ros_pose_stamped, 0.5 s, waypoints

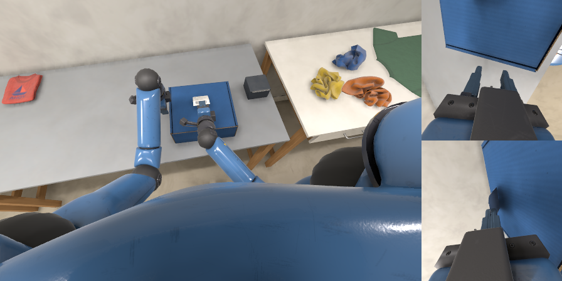R 552 -67 980, 94 -7 -35, -35 2 -94, 0. L 569 102 986, 23 -2 -97, -97 7 -23, 45. Base. Camera 88 -12 1629, 39 -8 -92, -20 -98 0
right_pose: {position: {x: 0.5521, y: -0.0675, z: 0.9802}, orientation: {x: -0.560, y: 0.600, z: -0.418, w: 0.390}}
right_gripper: {position: 0.0004}
left_pose: {position: {x: 0.5690, y: 0.1019, z: 0.9864}, orientation: {x: -0.677, y: 0.726, z: -0.086, w: 0.081}}
left_gripper: {position: 0.0446}
base: {forward: 0.0000, left: 0.0000, turn_left: 0.000}

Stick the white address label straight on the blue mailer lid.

right_pose: {position: {x: 0.5461, y: -0.0670, z: 0.9554}, orientation: {x: -0.583, y: 0.622, z: -0.384, w: 0.355}}
right_gripper: {position: 0.0041}
left_pose: {position: {x: 0.5956, y: 0.0626, z: 0.9816}, orientation: {x: -0.677, y: 0.731, z: -0.065, w: 0.057}}
left_gripper: {position: 0.0356}
